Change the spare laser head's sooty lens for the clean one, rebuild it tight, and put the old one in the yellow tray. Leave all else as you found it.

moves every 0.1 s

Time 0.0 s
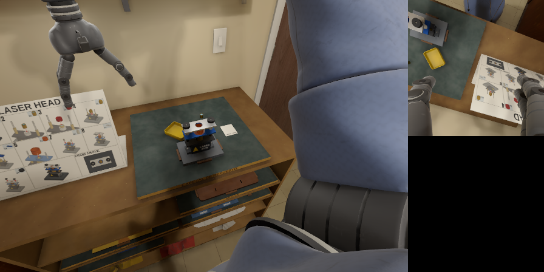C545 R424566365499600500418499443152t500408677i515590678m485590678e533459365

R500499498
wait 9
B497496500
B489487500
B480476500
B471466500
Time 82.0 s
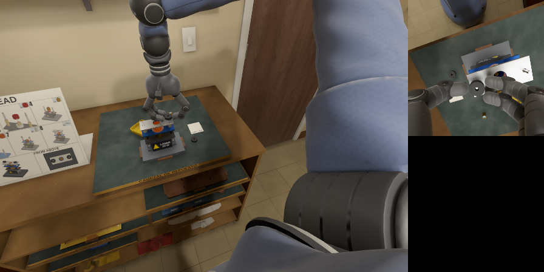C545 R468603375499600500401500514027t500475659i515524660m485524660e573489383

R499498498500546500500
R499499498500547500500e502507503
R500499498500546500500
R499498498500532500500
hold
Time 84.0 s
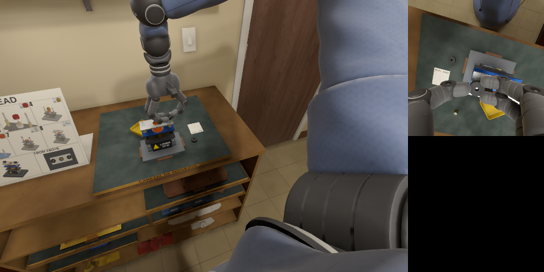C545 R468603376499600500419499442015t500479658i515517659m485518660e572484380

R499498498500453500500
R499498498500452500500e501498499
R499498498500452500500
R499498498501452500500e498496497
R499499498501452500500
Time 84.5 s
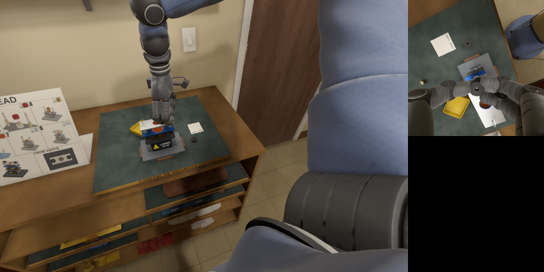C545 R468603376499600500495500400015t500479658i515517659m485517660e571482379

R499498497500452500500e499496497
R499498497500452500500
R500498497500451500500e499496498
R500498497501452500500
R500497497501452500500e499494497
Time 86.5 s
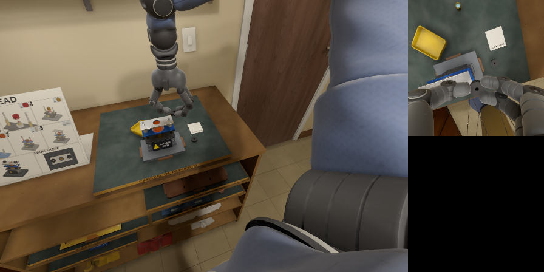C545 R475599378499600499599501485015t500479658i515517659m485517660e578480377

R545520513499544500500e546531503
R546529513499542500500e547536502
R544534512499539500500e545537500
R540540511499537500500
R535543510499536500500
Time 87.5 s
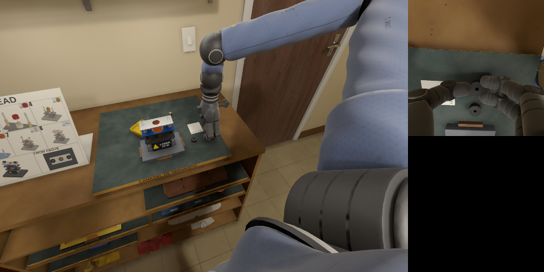C545 R505636386495600498532499405015t500479658i515517659m485517660e609512378

hold
hold
hold
R499502498501500500500
R499506498502500499500e498511504
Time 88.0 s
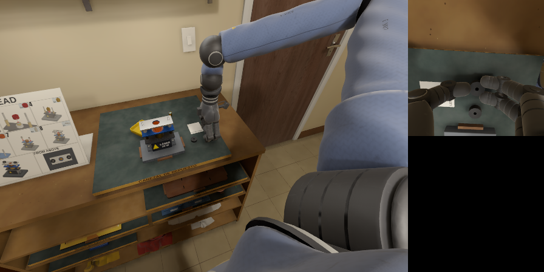C545 R505637387496600499532501405015t500479658i515517659m485517660e609514379

R499506498e500514504
R500504499e503513502
R500502498e503509501
R500501498
hold
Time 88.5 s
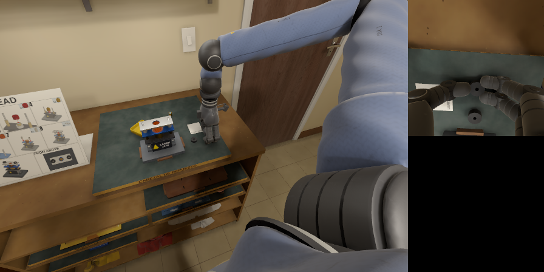C545 R505640387496600500532501405015t500479658i515517659m485517660e609518380

hold
Rt500505498i500498500m500497499
R500499499t500502499i500499500m500499499
Rt500499500i500501500m500501500
R499498499t500498500i500502500m500502500
R499491498t500496500i500503500m500503500
R500482498t500496500i500504500m500504500
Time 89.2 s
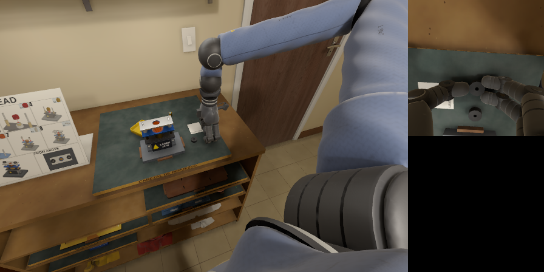C545 R505637386496600500532501405021t500476659i515519659m485520660e609518380

R500473498500500499500i500504500
R500468499500500498500t500499500m500503500e499487496
R499469499500500498500i500502500m500502500e498485496
R499475498500500498500i500502500
R499485498
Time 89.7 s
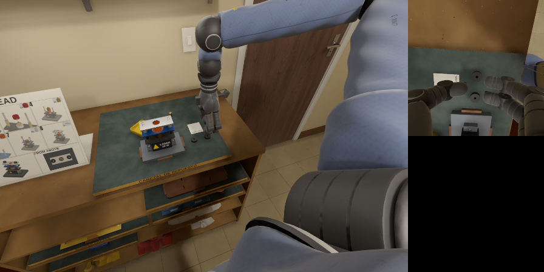C545 R505623387499600500532501405027t500474659i515523660m485524660e610511378

R500495499500500499500
hold
hold
Ri500500501
R500498498t500492508i500508508m500508507
Rt500475517i500528518m500529518
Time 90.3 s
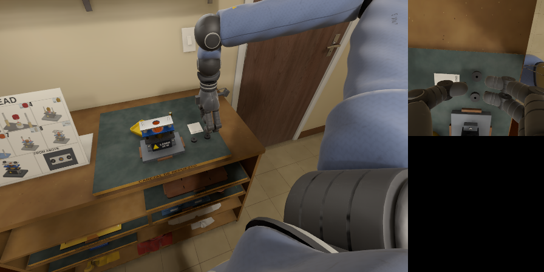C545 R505623387499600500532500405030t500473660i515526662m485525662e609510378

Rt500450519i500551518m500551519
Rt500448510i500555509m500556509
Rt500464502i500538501
Rt500479497i500518497m500519497
Ri500506499
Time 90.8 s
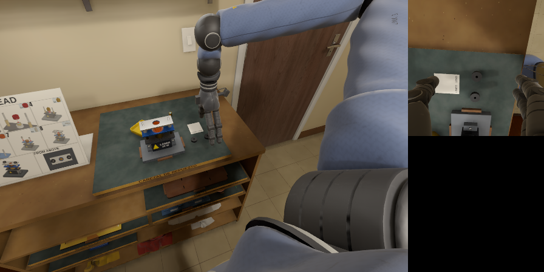C545 R505623387499600500532500405152t500413678i515589679m485588678e609510378

hold
R499497498t500504500i500496500m500495500
R496489497t500512500i500488500m500487500
R491479496t500512500i500489500m500488500
R482472493t500510499i500490499m500489499
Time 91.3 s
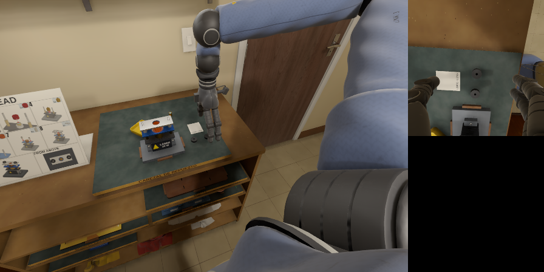C545 R503619386499600500532500405138t500419677i515580679m485579678e608508378

R473469490t500507500i500490500m500489500e478478502
R468470489t500506500i500489500m500488500e472475503
R465471488t500506500i500489500m500488500e470477504
R463474487t500506500i500489500m500488500e467470500
R462476487t500507500i500489500m500488500e464465496
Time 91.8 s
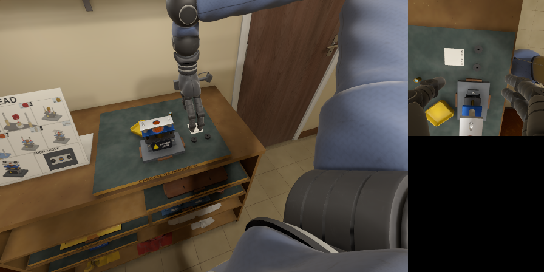C545 R486604381500600500532500405111t500429677i515564678m485562678e591493379

R462477486t500508500i500489500m500488500e465471497
R461479486t500509500i500489500m500488500e465481501
R460483486t500509500i500488500m500488500e464486502
R459488486t500509500i500488500m500489500e462488502
R463498487t500509500i500490500m500495500
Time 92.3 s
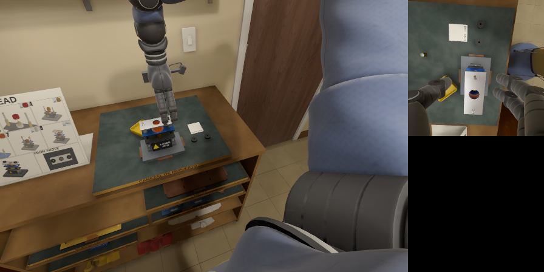C545 R465594374500600500532500405081t500442677i515547678m485544678e570480379

R469508489t500509500i500495500m500496500
R483516493t500510500i500497500
R495520497t500506500i500499500m500499500
R501516499t500502499i500496499m500497499
R501510498t500503500i500499500m500499500
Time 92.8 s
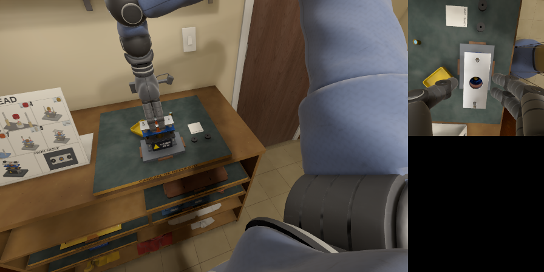C545 R457602372500600500532500405065t500453677i515541678m485540678e560483382

R500504498t500503500i500498500m500498500
Rt500507499i500496500m500496500
Rt500501500i500499500m500500501
Rt500501500i500502500m500502500
Rt500504500i500496500m500496500
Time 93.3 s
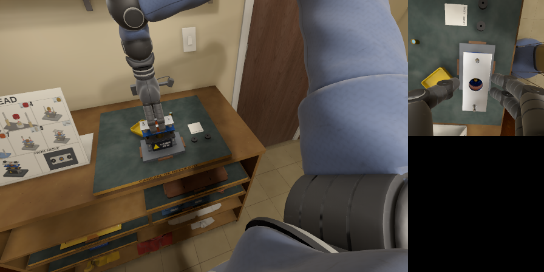C545 R457604372499600500532500405059t500457677i515538678m485539678e560484383

hold
Rt500505500
Rt500505500i500495500m500495500
Rt500505500i500495500m500495500
Rt500499500i500495500m500495500
Rt500504499i500497499m500497499
Rt500509498i500494498m500495498
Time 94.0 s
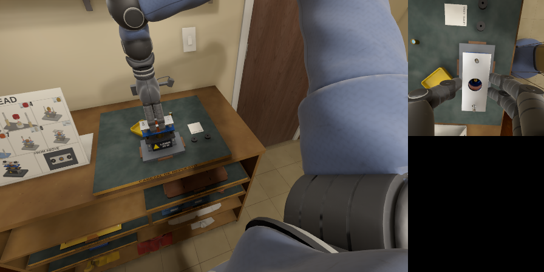C545 R457604372499600500532500405047t500463677i515532678m485532678e560484383

R499498499t500513497i500492498m500492498
R499492499i500492498m500492498e501496497
R500486498t500512497i500491498m500491498
R500483498i500490498m500490498
R502482499
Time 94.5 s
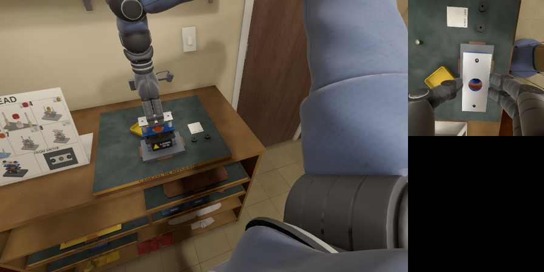C545 R457598372499600500532500405045t500465676i515532678m485532678e561481381

R513481503
R526480507
R540486510e543502493
R549495513e549508493
R550506514e550517495
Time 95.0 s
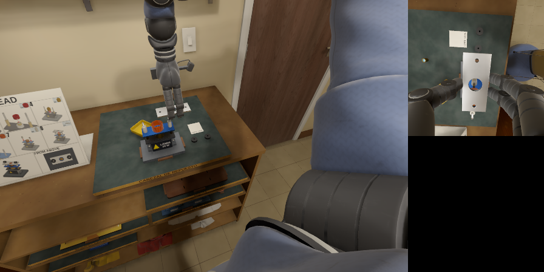C545 R473593376499600500532500405045t500465676i515532678m485532678e580482377

R547516513e545524497
R543527512e539528500
R537535510e532529502
R528542507
R520547505501500499500
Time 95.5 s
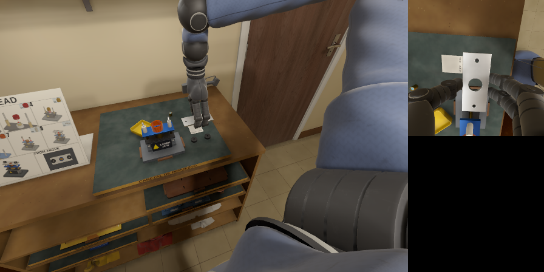C545 R494609383499600499532500405045t500465676i515532678m485532678e599496377

R512548503e504527509
R505543501e499522509
R502532499e498517507
R501521498
R500510498
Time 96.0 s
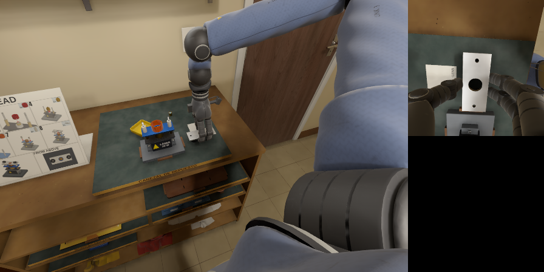C545 R498631384500600500532500405045t500465676i515532678m485532678e598506381

R500502498
hold
hold
R499498499
hold
hold
R499498499
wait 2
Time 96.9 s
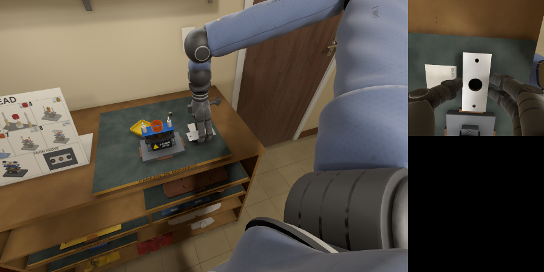C545 R498631384500600500532500405045t500465676i515532678m485532678e598506382

hold
R500501498
R500504497500500499500
R500505497
R499504498
R499503499
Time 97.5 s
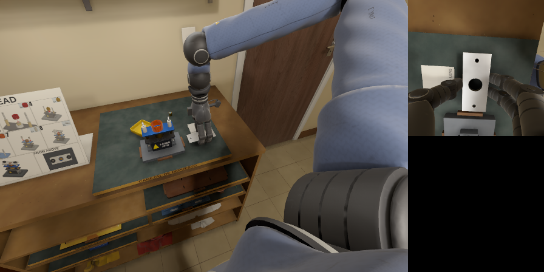C545 R498633383501600500532500405045t500465676i515532678m485532678e597507383

R500501499
hold
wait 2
Rt500506499i500495499m500495499
Rt500499500i500499500m500499500
Rt500498500i500502500m500502500
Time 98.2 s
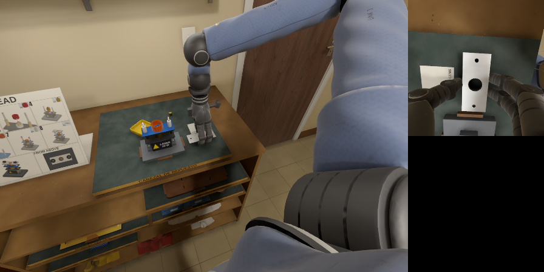C545 R498634383501600500532500405047t500463677i515532678m485533678e597508383

R499496499t500498500i500503500m500503500
R500488498t500497500i500504500m500504500
R499478498t500495500i500507500m500506500
R492468496t500497500e500484495
R483462494t500498500m500504500e490478496
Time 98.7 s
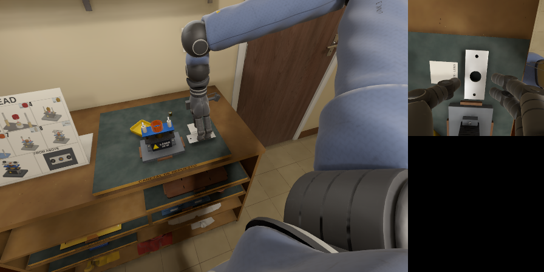C545 R495624383500600500532500405058t500458677i515540678m485539678e597504381

R471460491e479476499
R464462488e471475500
R460465487e466474500
R458467487e465476500
R456469487e463478500
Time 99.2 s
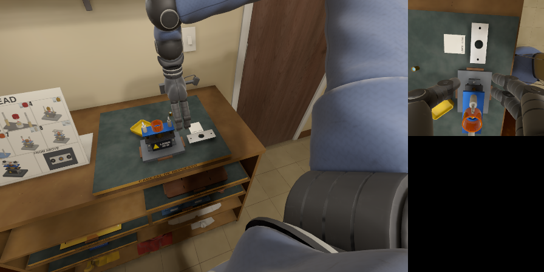C545 R476605377501600500532500405060t500458677i515541678m485540678e580488381

R455473486e462481500
R454481486500500501500e460486501
R458492487e464493503
R474507491e476503505
R492519496e492512508
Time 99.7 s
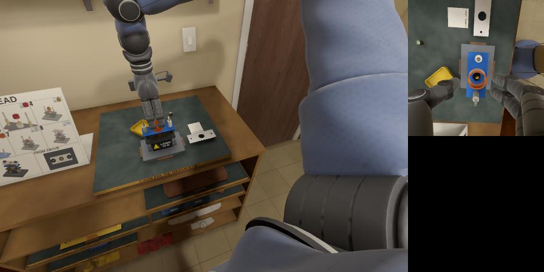C545 R457601372501600500532500405060t500458677i515541678m485540678e560481381

R501519499e501514508
R502512499e501509505
R500505498
hold
hold
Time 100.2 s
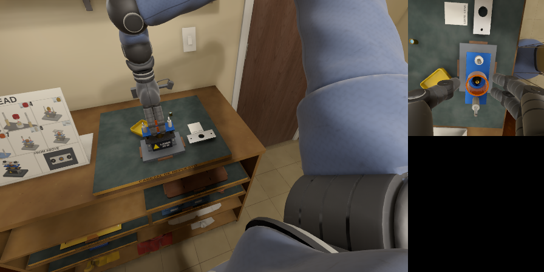C545 R457606372500600500532500405060t500458677i515541678m485540678e558484383

hold
hold
hold
R501499499
hold
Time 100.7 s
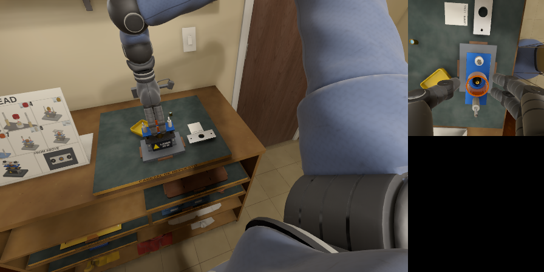C545 R457606372500600500532500405060t500458677i515541678m485540678e559484383

hold
R500499498
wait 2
Rt500505500i500495500m500495500
hold
Rt500505500i500495500m500495500
Rt500505500i500495500m500495500
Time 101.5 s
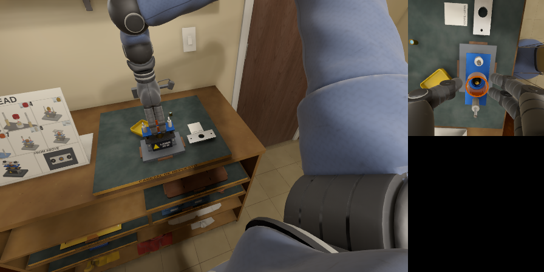C545 R457606372500600500532500405050t500463677i515536678m485536678e559485383

Rt500505500i500494500m500495500
Rt500505500i500494500m500495500
Rt500505500i500494500m500495500
Rt500505500i500494500m500495500
Rt500505500i500494500m500495500
